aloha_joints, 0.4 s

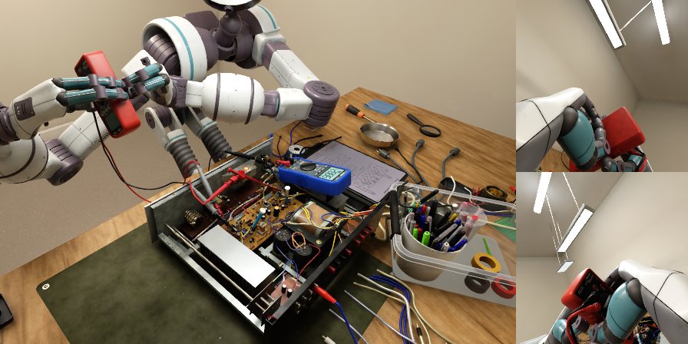R joints 17 50 68 107 149 -78 6, 392 -556 365, 8 97 -21, 80 6 60, 72, tips 20 12 153, 29 105 155, 6 106 155. L joints 116 -18 -89 113 -29 -76 148, 388 -533 370, 11 -99 4, -80 -12 -59, 0, tips 27 -49 129, 28 -66 130, 9 -54 84. Torso joints 273. Camera 1039 -831 667, -52 61 -60, 74 67 5
[2.023, -0.308, -1.547, 1.974, -0.510, -1.330, 2.582, 0.00, 0.027, -0.049, 0.129, 0.028, -0.066, 0.130, 0.009, -0.054, 0.084, 0.295, 0.880, 1.191, 1.870, 2.599, -1.369, 0.096, 0.61, 0.020, 0.012, 0.153, 0.029, 0.105, 0.155, 0.006, 0.106, 0.155, 0.273]

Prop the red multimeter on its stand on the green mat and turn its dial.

[2.016, -0.299, -1.551, 1.975, -0.514, -1.323, 2.585, 0.08, 0.023, -0.036, 0.135, 0.026, -0.076, 0.135, 0.009, -0.055, 0.093, 0.295, 0.883, 1.191, 1.869, 2.601, -1.370, 0.098, 0.48, 0.024, 0.044, 0.148, 0.030, 0.086, 0.153, 0.007, 0.095, 0.153, 0.273]
